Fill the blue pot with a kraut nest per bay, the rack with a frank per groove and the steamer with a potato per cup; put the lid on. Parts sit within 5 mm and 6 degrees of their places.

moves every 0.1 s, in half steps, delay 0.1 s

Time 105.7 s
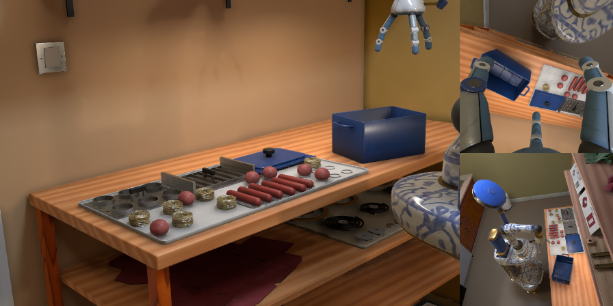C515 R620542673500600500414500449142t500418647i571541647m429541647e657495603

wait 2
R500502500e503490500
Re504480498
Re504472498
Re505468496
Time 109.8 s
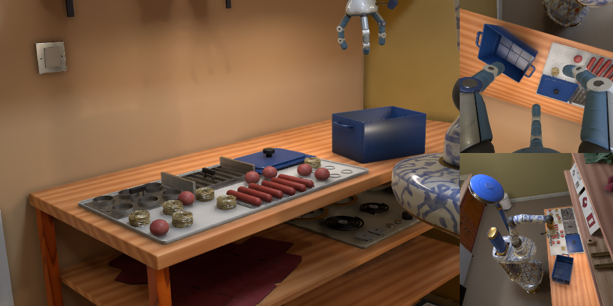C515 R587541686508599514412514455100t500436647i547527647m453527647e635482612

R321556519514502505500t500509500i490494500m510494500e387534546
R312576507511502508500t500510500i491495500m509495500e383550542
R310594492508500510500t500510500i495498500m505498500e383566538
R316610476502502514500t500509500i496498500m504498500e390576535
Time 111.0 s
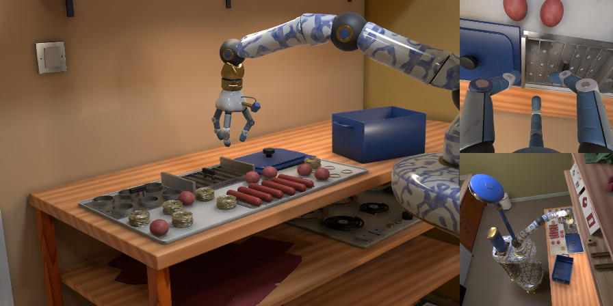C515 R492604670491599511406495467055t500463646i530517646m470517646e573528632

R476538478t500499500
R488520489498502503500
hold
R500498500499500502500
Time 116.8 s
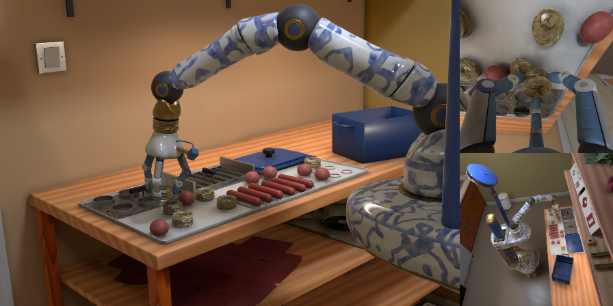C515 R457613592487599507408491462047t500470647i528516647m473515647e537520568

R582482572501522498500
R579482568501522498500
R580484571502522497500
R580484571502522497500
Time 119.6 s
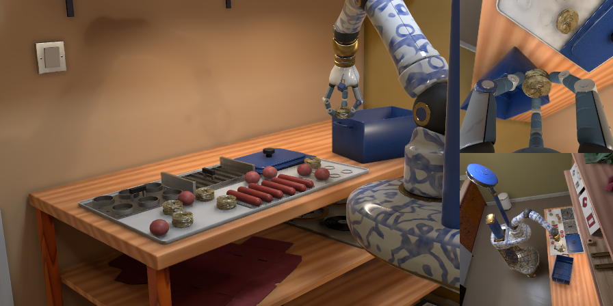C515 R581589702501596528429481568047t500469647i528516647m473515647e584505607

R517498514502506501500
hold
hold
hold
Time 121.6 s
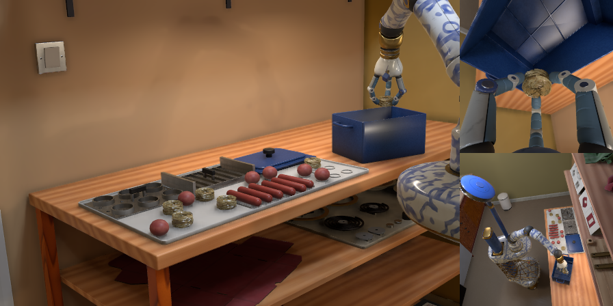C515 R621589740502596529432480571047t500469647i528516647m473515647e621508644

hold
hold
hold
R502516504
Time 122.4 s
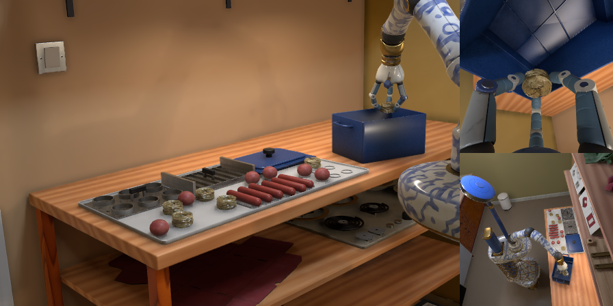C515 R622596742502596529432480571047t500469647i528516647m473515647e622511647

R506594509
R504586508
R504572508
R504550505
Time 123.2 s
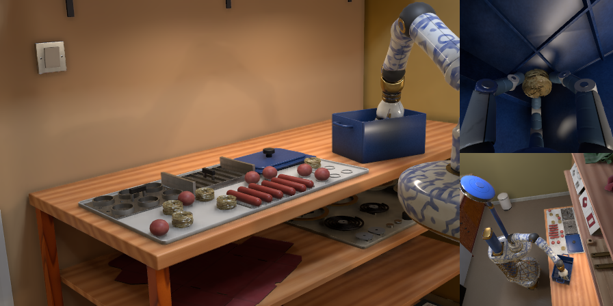C515 R624624745502596529432480571047t500469647i528516647m473516647e622524657

Rt500498500i502501500m498501500
Rt500497500i502502500m498501500
Rt500497500m498501500
Ri501501500
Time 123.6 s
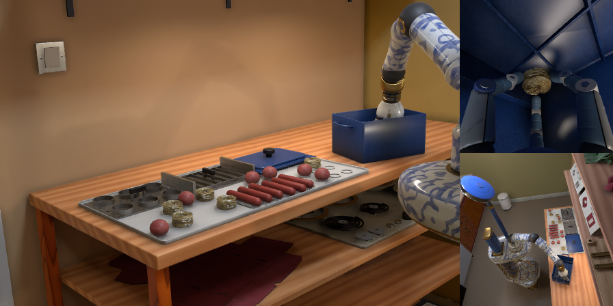C515 R624624745502596529432480571052t500467647i530517647m471517647e622524657

hold
hold
R500480500
R498458499
R497434493
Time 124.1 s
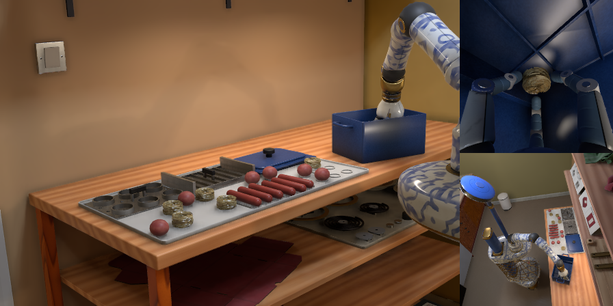C515 R624623745502596529432480571055t500465647i531518647m470517647e622523656

R495414489
R493402485
R490402483t500498500i502501500m498501500
R472416470497502500500t500497500i503501500m497502500
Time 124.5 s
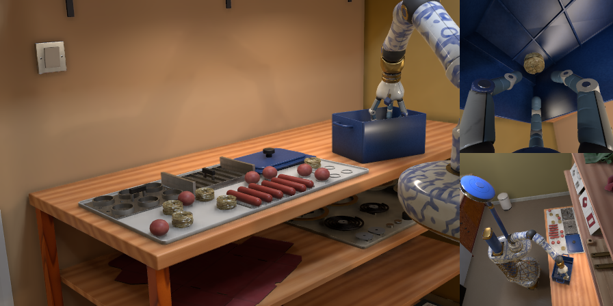C515 R623605743502596529432479570055t500465647i531518647m470517647e622514650

R451436456496504499500
R430464446494506498500
R421490442494508498500e453484460
R416502439493508500500
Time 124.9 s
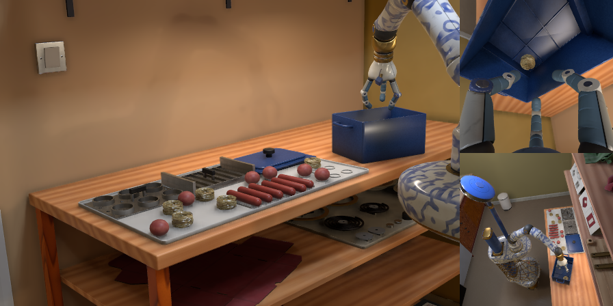C515 R613591734503596527434481573061t500462647i533519647m467519647e618506640

R415502436493508500500
R419502438491508499500
R416502439491508499500
R417504437493508500500
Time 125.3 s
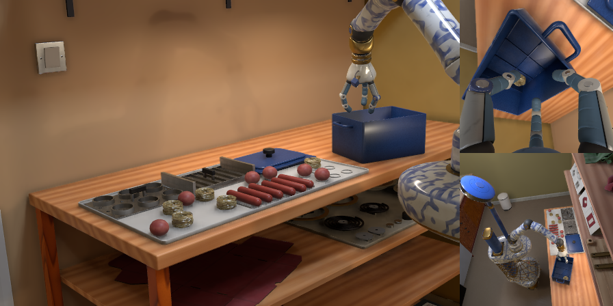C515 R594591720505597522438486578061t500462647i534519647m467519647e608503632

R419506438494508498500
R422514440494508498500
R421524442493508500500
R424538444493508500500
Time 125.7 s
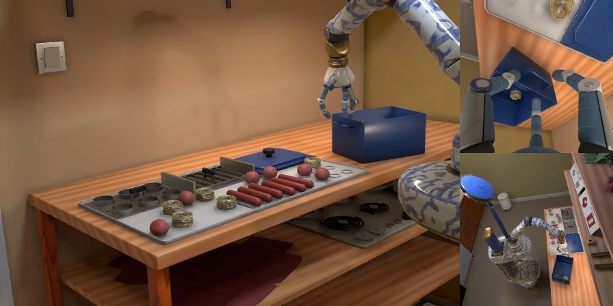C515 R576593706507598517443490582061t500462647i534519647m467519647e600503625

R429550448494506498500
R437560454496506499500
R449562462496506499500
R465550470
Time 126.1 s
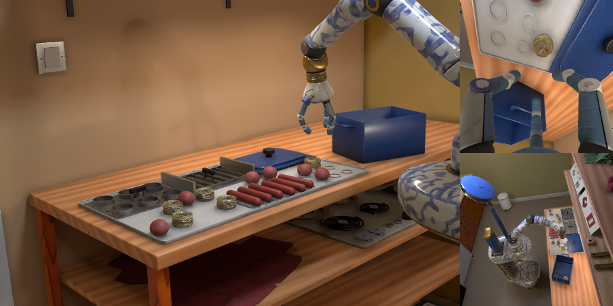C515 R561604694509599512448495585061t500462647i534519647m467519647e591509623

R477534481
R489516492499500502500
hold
hold
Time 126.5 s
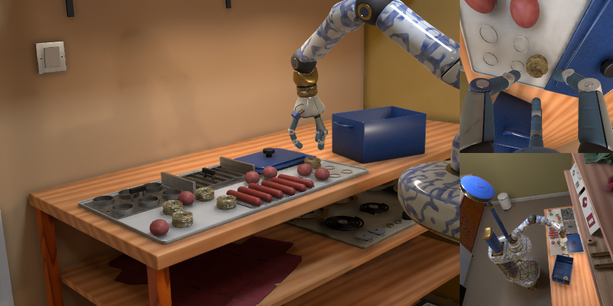C515 R555612690510599510449496586061t500462647i534519647m467519647e587513622

hold
hold
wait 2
R502500501
hold
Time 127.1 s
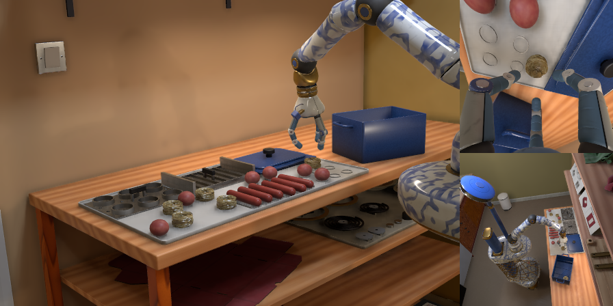C515 R555612690509599510449496586061t500462647i534519647m467519647e587513623

hold
hold
R500514497
R501530496
R500544497e482520502
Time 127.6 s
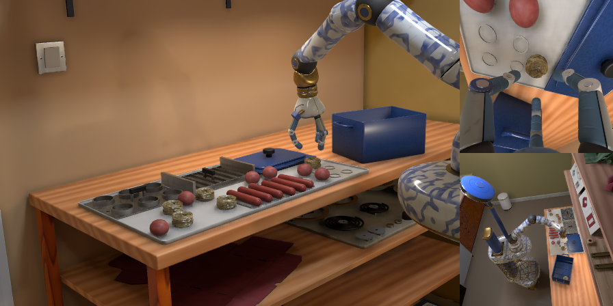C515 R555613690509599510449496586061t500462647i534519647m467519647e587513623

R500552497t500504500i497499500m503498500e481526503
R500546497t500506500i495498500m505497500e487522505
R501530498t500506500i495497500e493514507
R500512500t500506500i495497500m505497500
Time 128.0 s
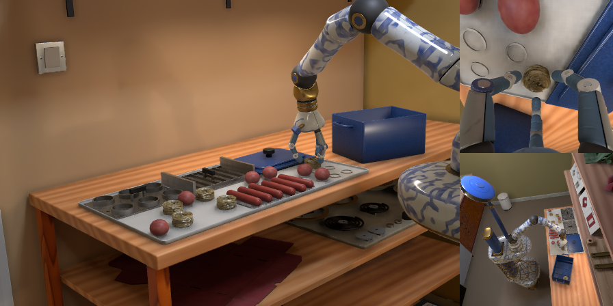C515 R555623689510599510449496586056t500465647i532518647m469518647e583518624

Rt500506500i495497500m505497500
Rt500501500i499500500m505497500
Rt500502499i498499499m502499499
Rt500504498i495497498m504498498
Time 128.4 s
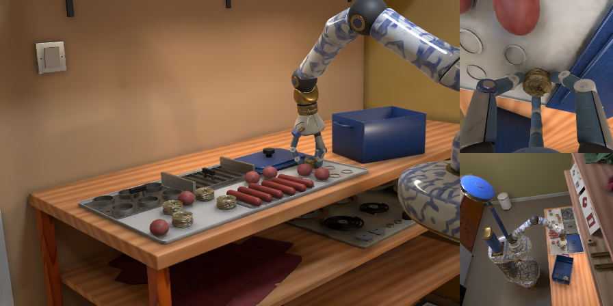C515 R555625689509599510449496586047t500469647i528517647m474515647e583519624

Rm503498498
Ri496497499m503498499
hold
R500496500
R502480501
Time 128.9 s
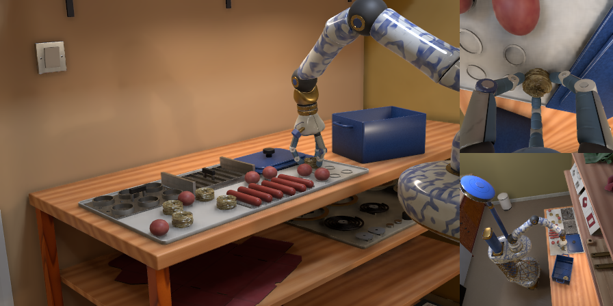C515 R555625689509599510449496586046t500470647i528517647m474515647e583519624

R503458502500502500500
R513432506500508500500
R525414513498516499500
R537408521498522499500
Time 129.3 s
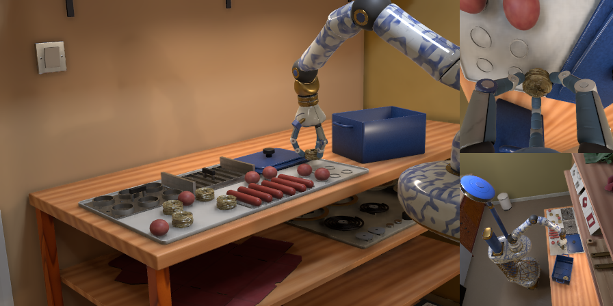C515 R556616690510599510452496588046t500470647i528517647m474515647e586514623

R545408527498526499500
R553418530496530499500
R558432533497534498500
R561456535498536496500
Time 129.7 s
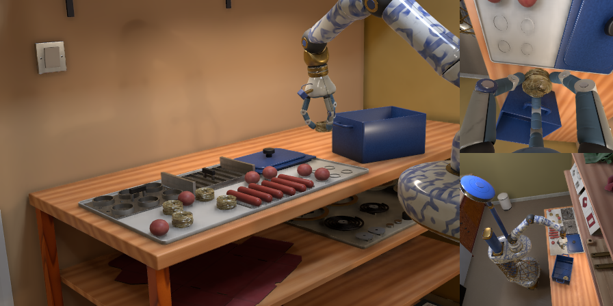C515 R566596695511599506470498595046t500470647i528517647m474515647e593508623

R561476535497536498500
R562488536500536497500
R564496535500536497500
R562498534498534496500
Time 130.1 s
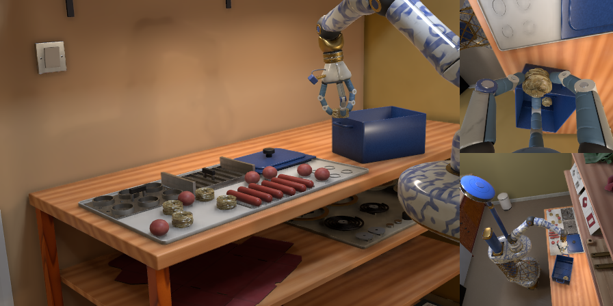C515 R580590703514599501497500600046t500470647i528517647m474515647e596508628

R561500535499534494500
R561500535499536494500
R562498534499536494500
R564498535500536493500
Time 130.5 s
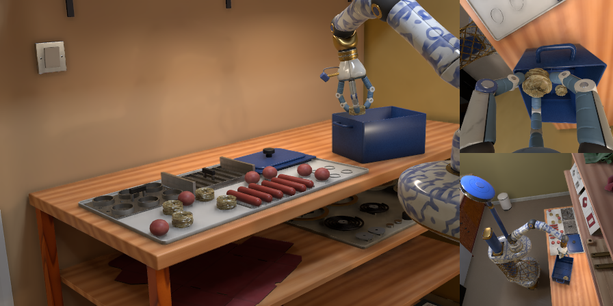C515 R593589710517598495524501597046t500470647i528517647m474515647e599512636

R562498536502536494500
R561498535502534494500
R562500534500534493500
R562500534501534491500
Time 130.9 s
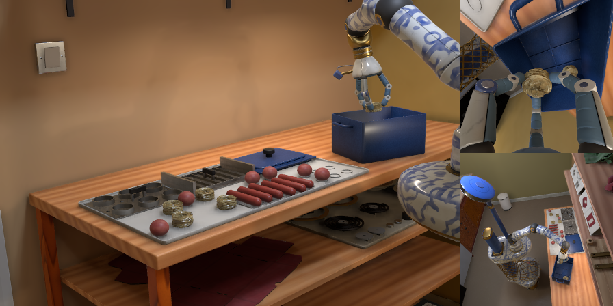C515 R607589718519598490550499587046t500470647i528517647m474515647e604518644

R561498535501534491500
R559498534501534491500i496496498m503499499
R556500532503532492500
R543500523502524494500
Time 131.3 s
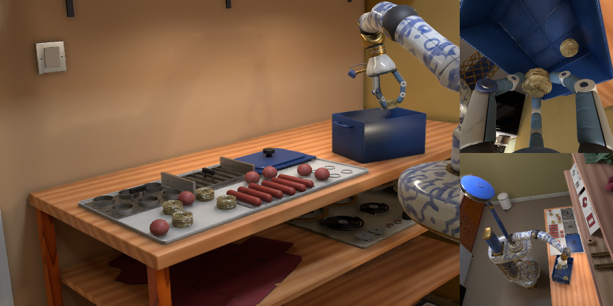C515 R621589725522596485571495571046t500470647i528517647m474515647e611527654

R527500514501514496500
R511500508501506498500
R503500502500502500500
R500498500
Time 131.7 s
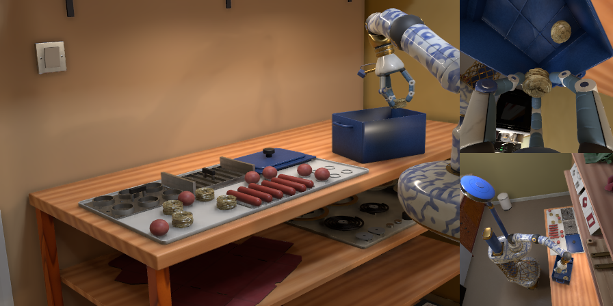C515 R628589729523596483579492561046t500470647i528516646m474516646e616532659

hold
hold
R502516497
R505536493
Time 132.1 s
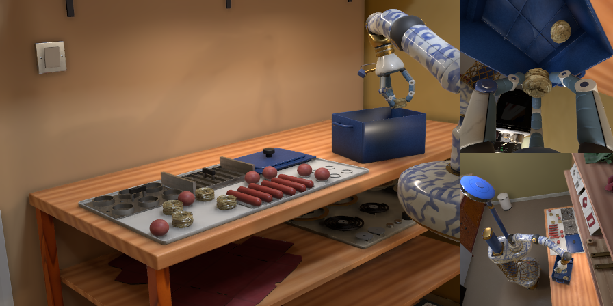C515 R628589729523596482579492561046t500470647i528516646m474516646e617533659

R507560493
R509578494e477514498
R511590495
R510592497
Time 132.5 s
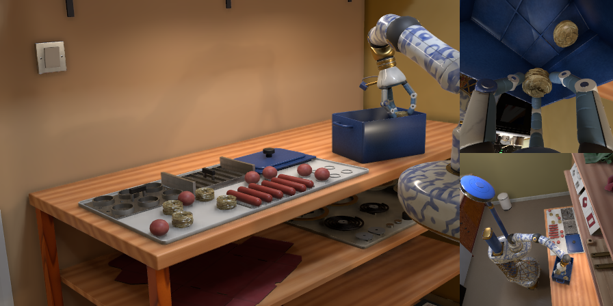C515 R629599728523596482579492561046t500470647i528516646m474516646e613534658

R511584495
R511570495
R507548497i496497499m503497499
R503530500t500503500i497498500m502498500
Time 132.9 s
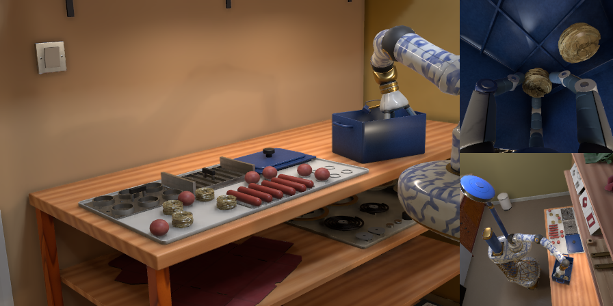C515 R631618727523596482579492561046t500470647i528516646m474516646e611540660

R502512501t500501500i499499500m501499500
Rt500499500i501500500m500501500
R501500498i501501500m499501500
Rt500498500i502501500m498501500
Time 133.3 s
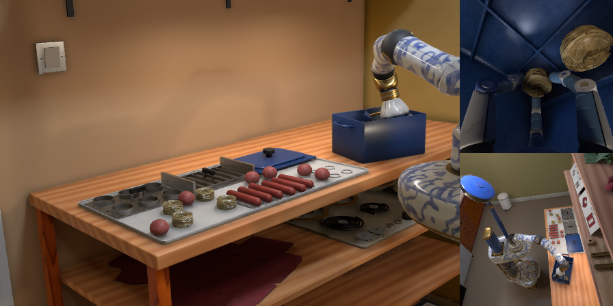C515 R632624727523596482579492561048t500469647i529517647m473516647e611541660

Rt500497500m497501500
Rm497501500
Rt500498500
hold
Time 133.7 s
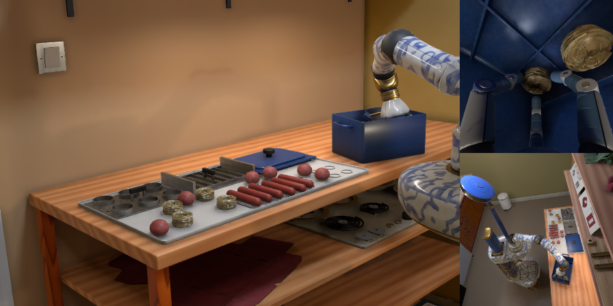C515 R632624727523596482579492561053t500466647i531518647m470517647e611541660

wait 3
R500478500
R499454502
R493428503
R488406504
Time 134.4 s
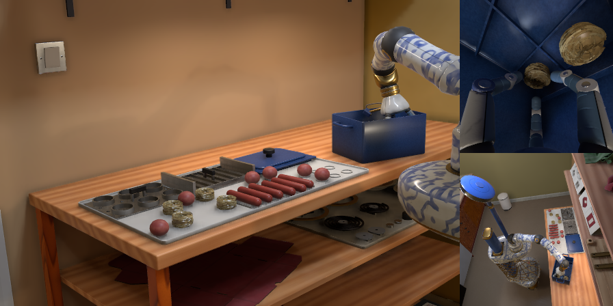C515 R632621727523596482579492561054t500465647i531518647m470517647e611539660

R482396502
R473400496t500498500i501501500m498501500
R454420475500502500500t500496500i503502500m497502500
R435446450502502501500
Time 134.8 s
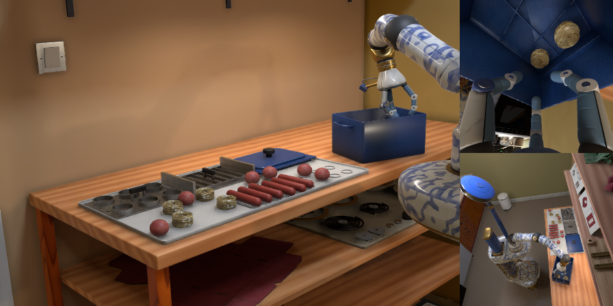C515 R628598727523596483579492561055t500465647i531518647m469518647e613531657

R425474433502502501500e443446435
R423494429502502501500e443456431
R420500427502502501500e449458430
R419500424502502501500
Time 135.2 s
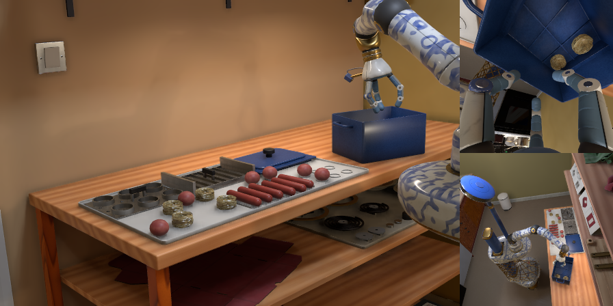C515 R612591714522596484580491560061t500461647i533519647m467519647e601519644

R421502425502502501500
R420502427502502501500
R420502427503502502500
R421504425503502502500
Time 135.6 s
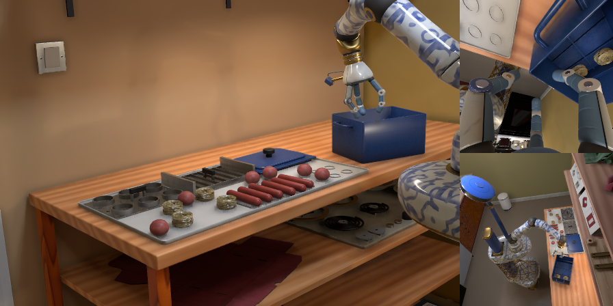C515 R594591697521597486581491558061t500461647i534520647m467519647e593511628

R421508425500502503500
R420510427500502503500
R420512427502502501500
R420516427502502501500
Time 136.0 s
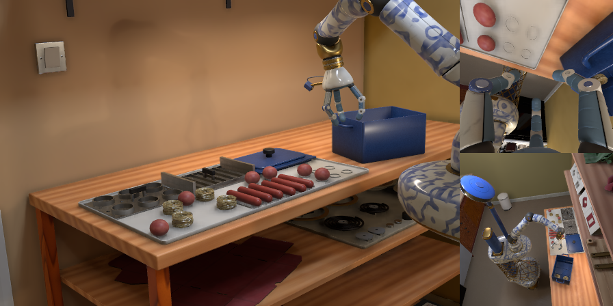C515 R576593681520597488582491557061t500461647i534520647m467519647e588507615

R421518428503502502500e477504450
R420518427e477508450
R421516425502502504500e478508455
R421518428
